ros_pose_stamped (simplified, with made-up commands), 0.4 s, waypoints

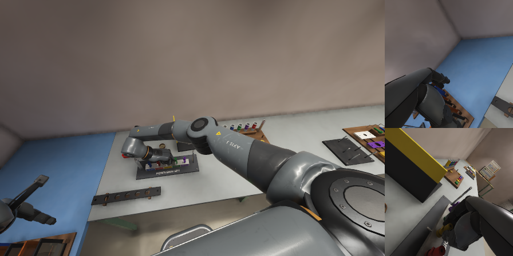R 497 9 70, -4 -7 -100, -8 -99 8, 5, tips 16 36 122, 25 59 125, 6 56 123, -14 43 56. L 329 403 263, 0 1 -100, -51 -86 -1, 96, tips 17 13 122, 29 -106 123, 6 -107 125, -18 -107 121. Base. Head -17 48. Camera 126 -23 722, 64 -20 -74, -30 -95 0
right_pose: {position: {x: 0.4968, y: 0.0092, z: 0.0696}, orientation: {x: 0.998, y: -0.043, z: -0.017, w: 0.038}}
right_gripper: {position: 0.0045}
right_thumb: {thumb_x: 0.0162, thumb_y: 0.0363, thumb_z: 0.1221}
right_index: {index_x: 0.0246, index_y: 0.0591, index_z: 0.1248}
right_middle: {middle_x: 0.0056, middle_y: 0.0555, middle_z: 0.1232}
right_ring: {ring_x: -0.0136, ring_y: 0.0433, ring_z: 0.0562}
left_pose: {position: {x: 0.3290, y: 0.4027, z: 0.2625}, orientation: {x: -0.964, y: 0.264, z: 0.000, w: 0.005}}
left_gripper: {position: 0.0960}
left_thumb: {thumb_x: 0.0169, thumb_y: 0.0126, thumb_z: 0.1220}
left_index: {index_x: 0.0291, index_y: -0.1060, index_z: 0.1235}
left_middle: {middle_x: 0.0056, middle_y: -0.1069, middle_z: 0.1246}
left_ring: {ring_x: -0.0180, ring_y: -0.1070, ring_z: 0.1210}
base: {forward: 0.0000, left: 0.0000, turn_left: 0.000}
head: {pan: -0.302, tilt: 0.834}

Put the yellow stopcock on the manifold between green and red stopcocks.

right_pose: {position: {x: 0.4968, y: 0.0092, z: 0.0716}, orientation: {x: 0.998, y: -0.047, z: -0.015, w: 0.039}}
right_gripper: {position: 0.0169}
right_thumb: {thumb_x: 0.0161, thumb_y: 0.0289, thumb_z: 0.1226}
right_index: {index_x: 0.0258, index_y: 0.0669, index_z: 0.1250}
right_middle: {middle_x: 0.0056, middle_y: 0.0632, middle_z: 0.1234}
right_ring: {ring_x: -0.0136, ring_y: 0.0423, ring_z: 0.0582}
left_pose: {position: {x: 0.3286, y: 0.4020, z: 0.2625}, orientation: {x: -0.965, y: 0.264, z: 0.001, w: 0.004}}
